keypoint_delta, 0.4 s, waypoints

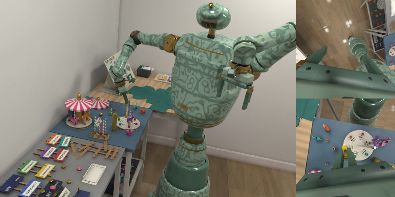R -53 807 1672, 37 93 7, 20 0 -98, 13. L 377 446 1021, 0 100 0, -65 0 76, 110. Base. Camera 948, 4 42 91, 99 -11 0

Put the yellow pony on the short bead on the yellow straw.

R500538500501501496499501505 L500500500 B500500500
